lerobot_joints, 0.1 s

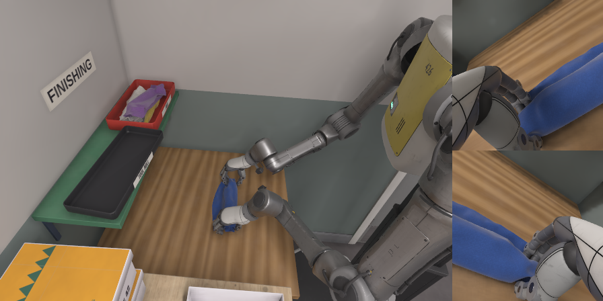R joints 11 16 -47 80 -9 -46 53, 556 -97 16, 2 6 -100, 99 13 3, 32, tips 15 28 134, 25 75 135, 7 77 135, -11 77 131. L joints 6 17 -52 86 -23 -62 82, 498 119 16, 4 -6 -100, -96 -27 -2, 40, tips 14 -22 134, 25 -78 135, 7 -78 135, -11 -78 132. Torso joints 938. Base. Camera 363 647 885, 22 -71 -66, -94 -33 4
{"right_j1.pos": 11.3, "right_j2.pos": 16.0, "right_j3.pos": -47.2, "right_j4.pos": 80.3, "right_j5.pos": -8.8, "right_j6.pos": -46.3, "right_j7.pos": 52.7, "right_grip.pos": 31, "right_thumb_x.pos": 14.8, "right_thumb_y.pos": 27.6, "right_thumb_z.pos": 133.6, "right_index_x.pos": 24.9, "right_index_y.pos": 75.4, "right_index_z.pos": 135.1, "right_middle_x.pos": 6.8, "right_middle_y.pos": 76.6, "right_middle_z.pos": 135.1, "right_ring_x.pos": -11.4, "right_ring_y.pos": 77.3, "right_ring_z.pos": 131.5, "left_j1.pos": 5.6, "left_j2.pos": 17.3, "left_j3.pos": -52.1, "left_j4.pos": 86.3, "left_j5.pos": -23.2, "left_j6.pos": -61.8, "left_j7.pos": 82.1, "left_grip.pos": 38, "left_thumb_x.pos": 13.9, "left_thumb_y.pos": -21.8, "left_thumb_z.pos": 133.8, "left_index_x.pos": 24.8, "left_index_y.pos": -77.5, "left_index_z.pos": 135.3, "left_middle_x.pos": 6.9, "left_middle_y.pos": -77.8, "left_middle_z.pos": 135.3, "left_ring_x.pos": -11.2, "left_ring_y.pos": -77.8, "left_ring_z.pos": 131.7, "t1.pos": 937.8, "forward.pos": 0.0, "left.pos": 0.0, "turn_left.pos": 0.0}

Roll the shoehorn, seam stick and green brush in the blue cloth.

{"right_j1.pos": 10.9, "right_j2.pos": 15.9, "right_j3.pos": -47.1, "right_j4.pos": 80.2, "right_j5.pos": -9.8, "right_j6.pos": -45.6, "right_j7.pos": 53.1, "right_grip.pos": 30, "right_thumb_x.pos": 14.8, "right_thumb_y.pos": 27.6, "right_thumb_z.pos": 134.6, "right_index_x.pos": 25.2, "right_index_y.pos": 74.7, "right_index_z.pos": 135.0, "right_middle_x.pos": 6.7, "right_middle_y.pos": 75.1, "right_middle_z.pos": 135.5, "right_ring_x.pos": -11.4, "right_ring_y.pos": 75.9, "right_ring_z.pos": 131.5, "left_j1.pos": 5.3, "left_j2.pos": 17.3, "left_j3.pos": -52.2, "left_j4.pos": 86.2, "left_j5.pos": -24.3, "left_j6.pos": -61.6, "left_j7.pos": 82.7, "left_grip.pos": 32, "left_thumb_x.pos": 14.9, "left_thumb_y.pos": -25.8, "left_thumb_z.pos": 133.8, "left_index_x.pos": 24.7, "left_index_y.pos": -73.5, "left_index_z.pos": 135.3, "left_middle_x.pos": 6.9, "left_middle_y.pos": -73.8, "left_middle_z.pos": 135.3, "left_ring_x.pos": -11.1, "left_ring_y.pos": -73.8, "left_ring_z.pos": 131.7, "t1.pos": 937.7, "forward.pos": 0.1, "left.pos": 0.0, "turn_left.pos": 0.0}
